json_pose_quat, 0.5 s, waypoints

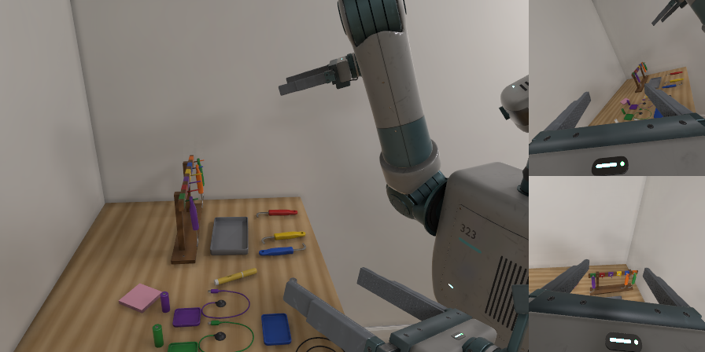R 224 -588 1299, 76 -56 -32, -60 -80 -2, 128. L 490 24 1172, 21 -97 -7, -94 -19 -29, 128. Base. Camera 744 345 1495, -40 -83 -40, -90 43 1
{"right": {"position": [0.224, -0.588, 1.299], "rotation": [0.178, 0.769, -0.261, 0.556], "gripper": 0.128}, "left": {"position": [0.490, 0.024, 1.172], "rotation": [0.346, 0.498, -0.536, 0.588], "gripper": 0.128}, "base": [0.000, 0.000, 0.000]}

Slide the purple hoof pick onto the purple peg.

{"right": {"position": [0.244, -0.591, 1.266], "rotation": [0.166, 0.789, -0.253, 0.535], "gripper": 0.110}, "left": {"position": [0.490, 0.023, 1.172]}}
